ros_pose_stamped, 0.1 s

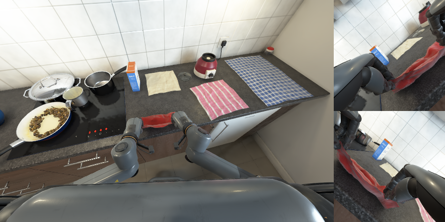R 434 -53 969, 38 15 -91, 85 33 41, 0, tips 15 43 124, 24 51 125, 6 51 126, -13 47 121. L 403 127 981, 41 1 -91, -91 -2 -41, 0, tips 16 -39 124, 24 -51 125, 6 -50 124, -13 -48 121. Base. Head -2 55. Camera 122 -2 1520, 57 -2 -82, -3 -100 0
right_pose: {position: {x: 0.4340, y: -0.0533, z: 0.9690}, orientation: {x: 0.550, y: 0.809, z: 0.174, w: 0.117}}
right_gripper: {position: 0.0000}
right_thumb: {thumb_x: 0.0152, thumb_y: 0.0428, thumb_z: 0.1240}
right_index: {index_x: 0.0238, index_y: 0.0506, index_z: 0.1250}
right_middle: {middle_x: 0.0056, middle_y: 0.0513, middle_z: 0.1260}
right_ring: {ring_x: -0.0126, ring_y: 0.0472, ring_z: 0.1213}
left_pose: {position: {x: 0.4034, y: 0.1274, z: 0.9809}, orientation: {x: -0.699, y: 0.683, z: -0.146, w: 0.152}}
left_gripper: {position: 0.0000}
left_thumb: {thumb_x: 0.0160, thumb_y: -0.0389, thumb_z: 0.1241}
left_index: {index_x: 0.0238, index_y: -0.0513, index_z: 0.1250}
left_middle: {middle_x: 0.0056, middle_y: -0.0501, middle_z: 0.1243}
left_ring: {ring_x: -0.0126, ring_y: -0.0478, ring_z: 0.1208}
base: {forward: 0.0000, left: 0.0000, turn_left: 0.000}
head: {pan: -0.033, tilt: 0.961}

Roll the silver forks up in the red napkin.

right_pose: {position: {x: 0.4457, y: -0.0521, z: 0.9763}, orientation: {x: 0.556, y: 0.816, z: 0.134, w: 0.086}}
right_thumb: {thumb_x: 0.0194, thumb_y: 0.0631, thumb_z: 0.1161}
right_index: {index_x: 0.0228, index_y: 0.0367, index_z: 0.1190}
right_middle: {middle_x: 0.0056, middle_y: 0.0424, middle_z: 0.1212}
right_ring: {ring_x: -0.0121, ring_y: 0.0472, ring_z: 0.1213}
left_pose: {position: {x: 0.4182, y: 0.1319, z: 0.9913}, orientation: {x: -0.709, y: 0.686, z: -0.114, w: 0.117}}
left_gripper: {position: 0.0001}
left_thumb: {thumb_x: 0.0180, thumb_y: -0.0497, thumb_z: 0.1209}
left_index: {index_x: 0.0229, index_y: -0.0435, index_z: 0.1219}
left_middle: {middle_x: 0.0056, middle_y: -0.0478, middle_z: 0.1232}
left_ring: {ring_x: -0.0122, ring_y: -0.0479, ring_z: 0.1205}
